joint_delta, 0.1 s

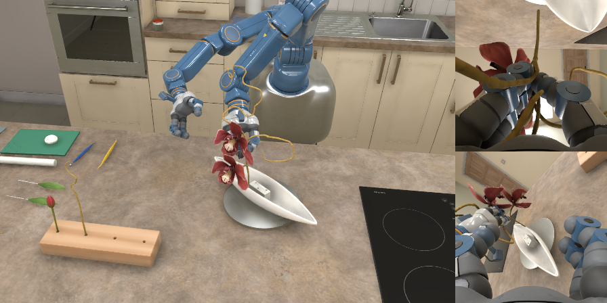R joints -37 101 30 26 43 47 44, 400 500 193, -27 95 -18, 57 1 -82, 70, tips 0 -47 116, 15 45 117, -15 45 117. L joints 90 22 47 123 -122 66 48, 239 650 193, -9 85 -52, -99 -11 0, 0, tips 0 11 115, 15 -7 119, -14 -9 120. Torso joints 284. Camera 312 1634 871, -2 -82 -57, -100 2 1

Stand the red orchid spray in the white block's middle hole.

R499501500499500500501501t500500500i500500500m500500500 L495488497537544541544500t500493496i500504497m499507496
